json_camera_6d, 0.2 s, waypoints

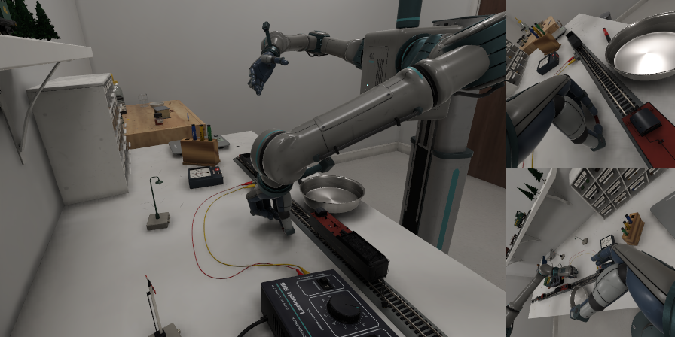R 48 -286 902, 35 52 -78, -81 58 3, 93, tips 15 -10 122, 21 103 119, 4 105 123, -13 105 119, -28 101 98. L 58 120 643, 19 91 36, 33 29 -90, 13, tips 16 -11 112, 20 -41 114, 6 -36 87, -9 -31 78, -18 -32 70. Camera 364, -5 -92 -38
{"right": {"position": [0.048, -0.286, 0.902], "rotation": [-0.470, -0.625, -0.623, -0.812, 0.583, 0.028], "gripper": 0.093, "thumb": [0.015, -0.010, 0.122], "index": [0.021, 0.103, 0.119], "middle": [0.004, 0.105, 0.123], "ring": [-0.013, 0.105, 0.119], "little": [-0.028, 0.101, 0.098]}, "left": {"position": [0.058, 0.120, 0.643], "rotation": [0.926, -0.288, 0.245, 0.328, 0.292, -0.898], "gripper": 0.013, "thumb": [0.016, -0.011, 0.112], "index": [0.020, -0.041, 0.114], "middle": [0.006, -0.036, 0.087], "ring": [-0.009, -0.031, 0.078], "little": [-0.018, -0.032, 0.070]}}

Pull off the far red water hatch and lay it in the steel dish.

{"right": {"position": [0.048, -0.286, 0.902], "rotation": [-0.470, -0.624, -0.624, -0.812, 0.583, 0.028], "gripper": 0.093, "thumb": [0.015, -0.010, 0.122], "index": [0.021, 0.103, 0.119], "middle": [0.004, 0.105, 0.123], "ring": [-0.013, 0.105, 0.119], "little": [-0.028, 0.101, 0.098]}, "left": {"position": [0.059, 0.121, 0.644], "rotation": [0.926, -0.289, 0.244, 0.328, 0.292, -0.898], "gripper": 0.008, "thumb": [0.019, -0.018, 0.113], "index": [0.020, -0.043, 0.115], "middle": [0.007, -0.036, 0.087], "ring": [-0.009, -0.031, 0.078], "little": [-0.017, -0.032, 0.071]}}
